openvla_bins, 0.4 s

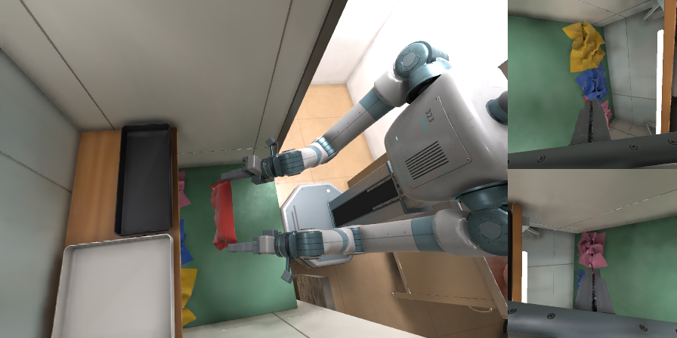R -101 30 890, -83 19 52, 55 35 76, 3. L -67 253 796, -84 21 51, -55 -28 -79, 3. Base. Camera 1850, 12 -40 -91

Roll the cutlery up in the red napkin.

128 128 128 128 128 128 8 128 128 128 128 128 128 9 127 130 128
